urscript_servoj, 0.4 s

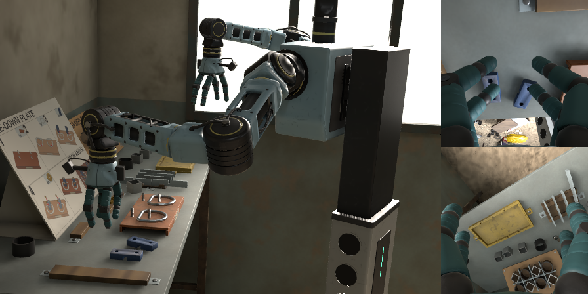R joints 99 32 -86 97 98 -98 -24, 466 -93 258, 0 0 -100, 0 100 0, 112, tips 19 -66 131, 19 66 131, -19 66 131, -19 -66 131. L joints -38 61 39 107 68 -93 114, 319 521 73, 0 -1 -100, 45 -90 1, 37, tips 19 26 131, 19 -27 131, -19 -26 130, -19 26 130. Torso joints 755. Base. Camera -556 1381 546, 54 -81 -24, -83 -56 4
servoj([1.7204, 0.5575, -1.4937, 1.6892, 1.7169, -1.7100, -0.4239]) # right
rq_move(0) # right
set_thumb([0.019, -0.066, 0.131]) # right
set_index([0.019, 0.066, 0.131]) # right
set_middle([-0.019, 0.066, 0.131]) # right
set_ring([-0.019, -0.066, 0.131]) # right
servoj([-0.6662, 1.0637, 0.6737, 1.8622, 1.1903, -1.6302, 1.9936]) # left
rq_move(171) # left
set_thumb([0.019, 0.026, 0.131]) # left
set_index([0.019, -0.027, 0.131]) # left
set_middle([-0.019, -0.026, 0.130]) # left
set_ring([-0.019, 0.026, 0.130]) # left
set_torso([0.755])
set_base([0.000, 0.000, 0.0000])

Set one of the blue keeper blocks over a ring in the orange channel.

servoj([1.7222, 0.5584, -1.4926, 1.6893, 1.7185, -1.7122, -0.4243]) # right
servoj([-0.6578, 1.0779, 0.6380, 1.7291, 1.1784, -1.5512, 1.8889]) # left
rq_move(162) # left
set_thumb([0.019, 0.028, 0.131]) # left
set_index([0.019, -0.029, 0.132]) # left
set_middle([-0.019, -0.028, 0.131]) # left
set_ring([-0.019, 0.028, 0.131]) # left
